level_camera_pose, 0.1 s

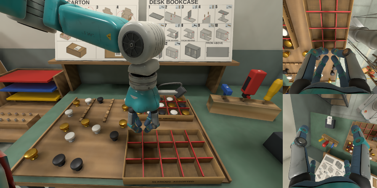R 287 -163 220, 42 91 -1, -72 34 60, 126, tips 0 -73 123, 72 0 123, 0 72 123, -72 0 123. L 4 248 228, 1 100 -3, 71 -3 -70, 14, tips 0 14 123, 14 0 123, 0 -13 123, -14 0 123. Base. Head 37 32. Camera 406, 0 53 85, 100 0 0
R572459305542591499428534560126t500500500i500500500m500500500r500500500 L501562307501600497571497430014t500500500i500500500m500500500r500500500 B500500500 E500500

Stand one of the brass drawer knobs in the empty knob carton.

L501562308501600497571497430016t500501500i501500500m500498500r498500500
